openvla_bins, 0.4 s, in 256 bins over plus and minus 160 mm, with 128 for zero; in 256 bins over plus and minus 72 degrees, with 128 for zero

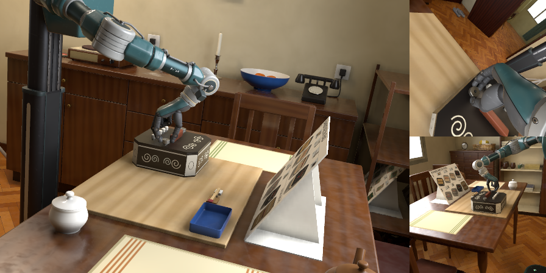R -125 6 1495, -13 95 28, -99 -10 -11, 21, tips 13 27 124, 24 63 126, 6 61 125, -10 42 56, -22 42 51. Base. Camera 1321, 13 -95 -28

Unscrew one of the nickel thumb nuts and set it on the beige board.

129 128 128 124 160 138 81 129 126 128 128 132 129 128 133 128 128 127 133 128 127 131 128 128 128
